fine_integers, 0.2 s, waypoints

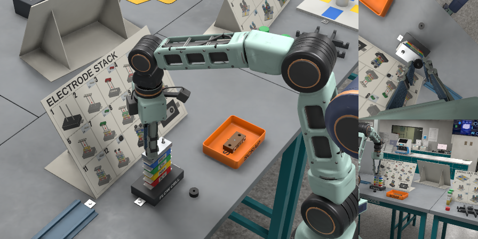R 481 79 165, 0 0 -100, -80 60 0, 24. Base. Camera -180 880 1182, 43 -61 -67, -81 -59 1
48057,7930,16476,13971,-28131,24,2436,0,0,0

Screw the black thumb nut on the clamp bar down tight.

48057,7930,16476,9919,-29799,23,1651,-1,7,-1
